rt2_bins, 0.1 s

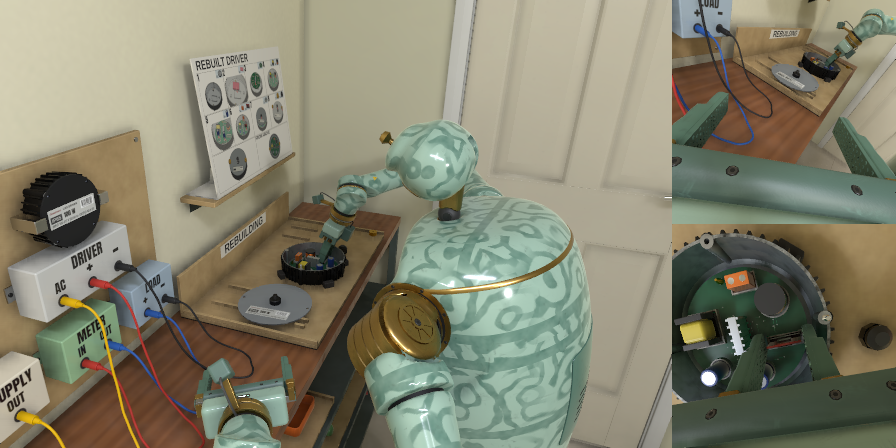R 543 -278 47, 34 5 -94, 16 -99 0, 38. L 329 301 147, 63 -75 -19, -75 -65 10, 110. Base. Camera -96 767 677, 46 -79 -40, -86 -51 3

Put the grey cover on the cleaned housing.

0 128 128 134 128 128 128 168 128 128 128 128 128 128 0 128 128 128
